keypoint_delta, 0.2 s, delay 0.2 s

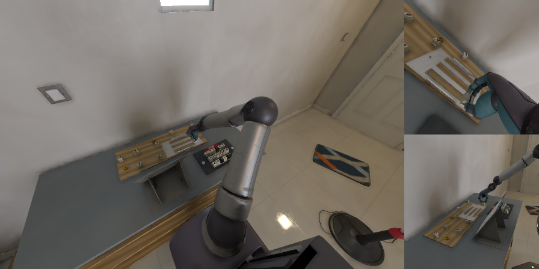R -55 670 646, 0 100 0, -59 0 80, 17, tips 15 30 124, 23 63 125, 6 63 125, -10 43 56, -22 42 51. Base. Head -31 44. Camera 1518, 0 70 71, 100 0 0

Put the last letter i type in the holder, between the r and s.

R625505468490500510510500489t501512497i499494498m500495498r500500500l501500500 B500500500
